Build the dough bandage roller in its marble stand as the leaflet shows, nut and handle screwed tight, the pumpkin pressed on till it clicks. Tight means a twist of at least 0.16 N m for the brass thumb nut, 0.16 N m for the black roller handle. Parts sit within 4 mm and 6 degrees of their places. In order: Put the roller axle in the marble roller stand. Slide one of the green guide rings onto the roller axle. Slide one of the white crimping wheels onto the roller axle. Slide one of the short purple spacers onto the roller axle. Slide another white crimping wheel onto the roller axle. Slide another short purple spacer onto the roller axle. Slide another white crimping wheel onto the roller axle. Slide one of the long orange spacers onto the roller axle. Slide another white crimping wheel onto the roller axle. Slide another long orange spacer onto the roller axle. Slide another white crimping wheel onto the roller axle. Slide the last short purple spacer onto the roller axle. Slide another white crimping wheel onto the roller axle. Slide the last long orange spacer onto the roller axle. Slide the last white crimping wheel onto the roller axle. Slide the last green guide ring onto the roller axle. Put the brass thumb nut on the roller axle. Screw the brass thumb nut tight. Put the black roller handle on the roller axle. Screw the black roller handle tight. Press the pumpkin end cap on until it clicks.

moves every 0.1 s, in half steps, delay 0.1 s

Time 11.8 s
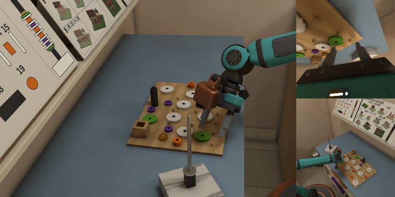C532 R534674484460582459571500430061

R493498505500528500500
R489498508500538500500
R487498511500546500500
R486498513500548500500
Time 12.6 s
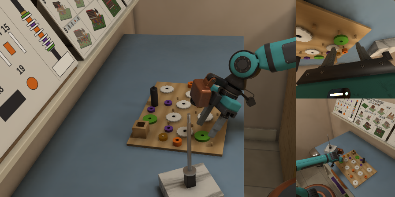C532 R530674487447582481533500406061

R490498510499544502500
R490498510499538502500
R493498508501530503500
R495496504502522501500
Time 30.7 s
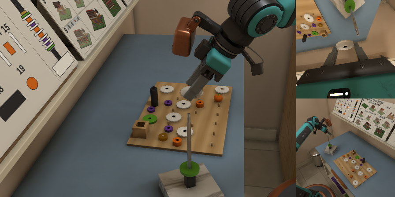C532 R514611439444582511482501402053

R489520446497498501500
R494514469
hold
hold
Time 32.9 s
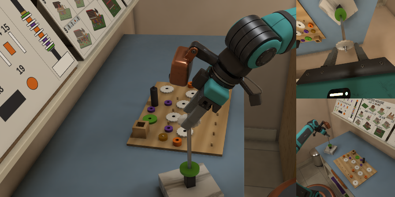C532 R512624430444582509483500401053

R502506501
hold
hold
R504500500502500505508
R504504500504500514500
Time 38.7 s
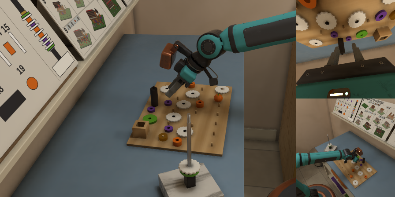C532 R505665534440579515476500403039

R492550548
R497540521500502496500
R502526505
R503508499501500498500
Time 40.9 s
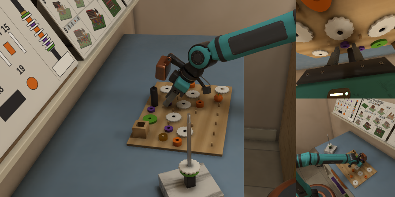C532 R503681542445582515475500403039

R503498499499500502461
hold
hold
hold
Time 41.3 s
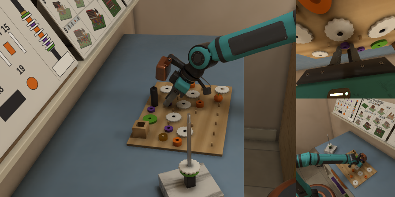C532 R503681542444582514475500403026

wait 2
R501476498
R501452494
R502422471
R506408444500498500500
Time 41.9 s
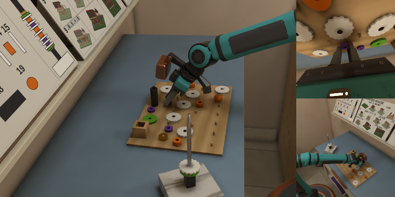C532 R503678541444582514475500403026

R507404414
R510406396500496500500
R509412386
R509416381
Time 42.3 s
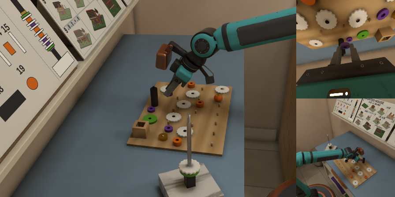C532 R504663530444582514475500403026

R510416380500496500500
R510418380
R511420378498496499500
R509420377497496501500
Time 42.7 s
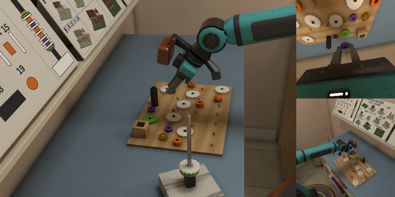C532 R505650510444582514477501403026

R509422377
R509422377497496501500
R511422378498496499500
R509422377
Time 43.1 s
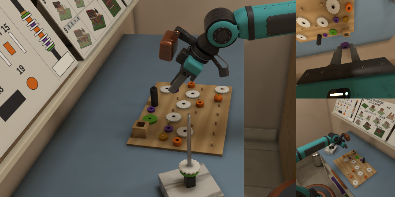C532 R507637490444582513478500402026

R509424377500496500500
R508426374
R509432372499496502500
R510438368498496499500
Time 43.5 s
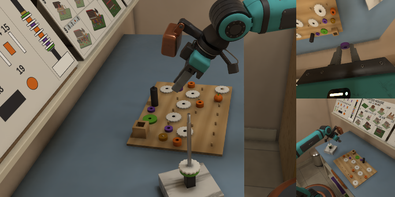C532 R509624470444582512480501402026

R511450366498496499500
R511458366498496499500
R511476373
R510490389498496499500
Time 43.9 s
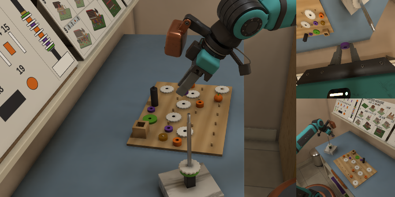C532 R510615448443582511482501402026

R506502412
R505506434
R504506461
hold
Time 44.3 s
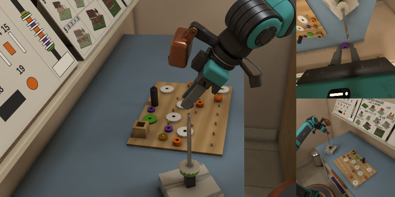C532 R512614432444582510483500401026

hold
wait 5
R503498502
hold
hold
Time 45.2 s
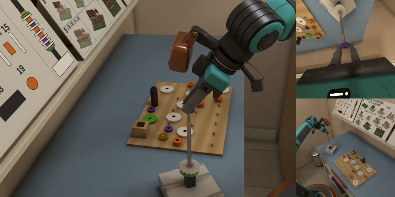C532 R512615430444582510483500401026

R502502501
R502508501
R502518501
R503524502
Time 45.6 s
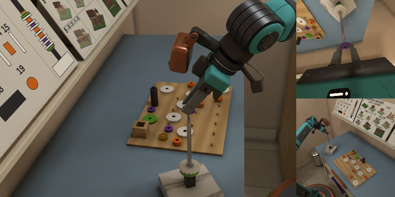C532 R512616430444582510483500401026

R503528502
R503530502
R502530501
R502530501
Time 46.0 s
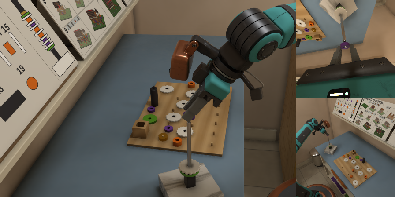C532 R512621430444582510483500401026

R503526499
R503522499
R503514499
hold
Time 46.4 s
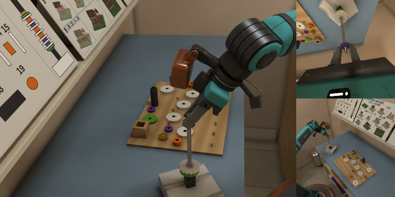C532 R512625430444582510483500401026

hold
hold
R502500501501500507508
R502504501501500514500
R503510502504500525500
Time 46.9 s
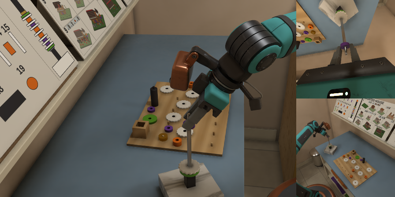C532 R512626430443582510483500401026

R503514502507500533500
R503520502509500542508
R504524500509500546500
R504532500508500548500
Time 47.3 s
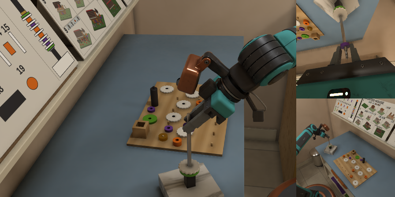C532 R512628430430571512483500401027

R505534498508500548500
R504544497507498541500
R504552497507498533500
R504572497503498523500
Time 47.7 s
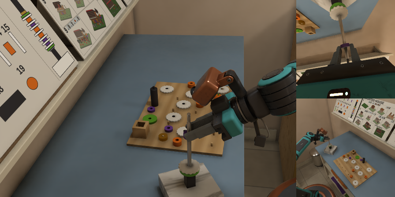C532 R512634430414549515483500402026

R503588499
R503588499
R502576501
R503552502
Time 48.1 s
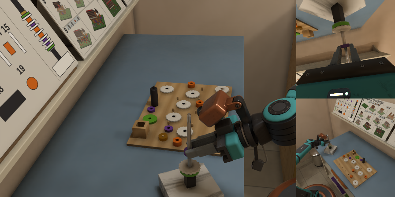C532 R512648430410540515483500401026

R502534501
hold
hold
hold
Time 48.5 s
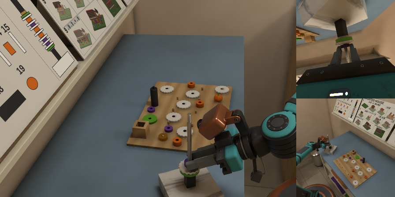C532 R512655430410540515483500401026

hold
R503498499500500500515
hold
hold
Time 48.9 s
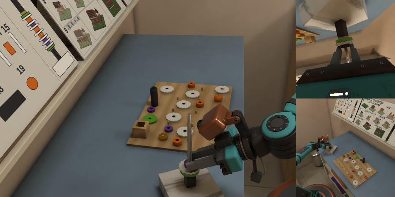C532 R512655430410540515483500401038

R502498501
R512494500
R530484496
R553476507499500497500
R573470529498502495500
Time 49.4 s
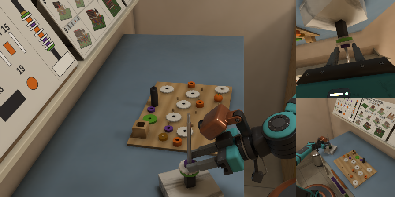C532 R514655430410540515483500401041

R570474567499502490500
R552486604497502485500
R526500627496502482524
R509510631496504482500
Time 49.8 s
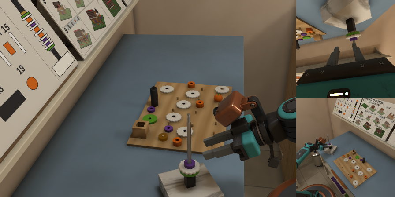C532 R524651438412544516483500402041

R500512628496504482500
R495514623498504483500
R492514621497504485500
R490514620497504485500
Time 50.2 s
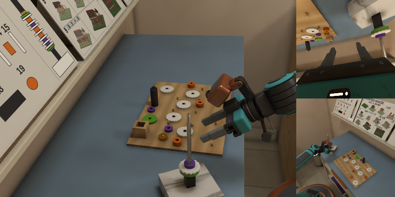C532 R525653460417554516481500402065

R488514619497504485500
R487514621497504485500
R488516624497504485500
R488516628498504483500
